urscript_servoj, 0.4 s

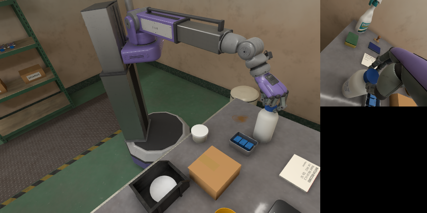R joints 46 87 213 -5 -50 12, 610 -580 175, 4 2 -100, 56 -83 1, 29, tips 12 23 121, 25 67 123, 6 68 123, -8 29 65, -17 31 57. Torso joints 689. Camera 304 -1141 650, -16 77 -62, 99 9 -14
servoj([0.8091, 1.5189, 0.213, -0.0875, -0.8676, 0.2166])
rq_move(175)
set_thumb([0.012, 0.023, 0.121])
set_index([0.025, 0.067, 0.123])
set_middle([0.006, 0.068, 0.123])
set_ring([-0.008, 0.029, 0.065])
set_little([-0.017, 0.031, 0.057])
set_torso([0.689])

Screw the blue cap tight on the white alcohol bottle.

servoj([0.7672, 1.5089, 0.219, -0.2955, -0.9322, 0.6071])
rq_move(216)
set_thumb([0.019, 0.055, 0.109])
set_index([0.022, 0.051, 0.119])
set_middle([0.005, 0.052, 0.117])
set_ring([-0.008, 0.029, 0.064])
set_little([-0.016, 0.031, 0.057])
set_torso([0.688])
